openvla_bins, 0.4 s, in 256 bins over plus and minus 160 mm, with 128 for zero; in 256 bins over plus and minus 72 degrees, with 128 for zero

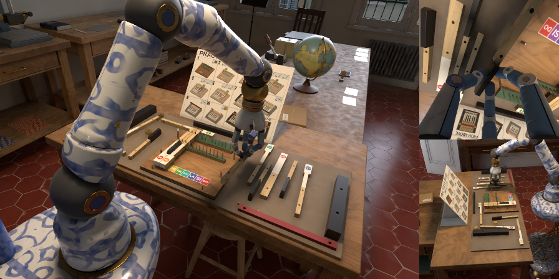R 111 35 840, -5 83 55, -84 -34 43, 16, tips 0 -11 148, 15 10 148, -15 10 147. Base. Camera 585, 5 -83 -55

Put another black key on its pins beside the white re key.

96 114 131 124 181 164 0 128 128 128 128 128 128 128 128 128 128 128 128
